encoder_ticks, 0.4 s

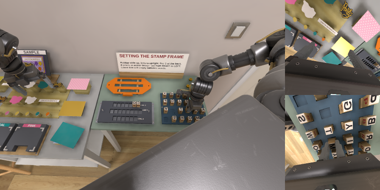R joints 78 71 -122 119 -52 -24 -109, 308 -446 47, 0 0 -100, 87 -50 0, 20. L joints 94 2 -133 30 -69 38 118, 701 236 205, 1 0 -100, -10 -100 0, 110. Torso joints 838. Base. Head -28 55. Camera 114 -35 717, 50 -27 -82, -47 -88 0
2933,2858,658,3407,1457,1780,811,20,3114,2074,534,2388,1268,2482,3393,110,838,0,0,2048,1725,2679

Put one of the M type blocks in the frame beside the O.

3012,2759,699,3463,1330,1821,998,0,3107,2061,501,2363,1281,2516,3394,110,839,0,0,2048,1726,2679
